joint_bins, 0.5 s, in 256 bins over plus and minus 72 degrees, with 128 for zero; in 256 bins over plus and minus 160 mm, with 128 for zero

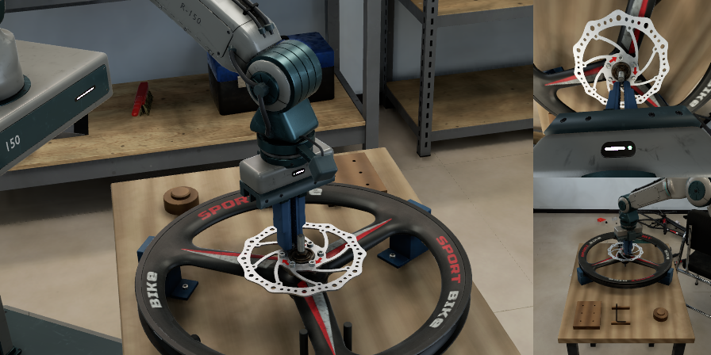R joints 18 57 6 64 -6 59 21, 698 -163 108, 0 1 -100, -53 -85 0, 6. Torso joints 555. Camera 1099 -1018 745, -39 77 -50, 90 42 -5

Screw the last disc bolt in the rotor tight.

128 128 128 128 128 128 127 49 128
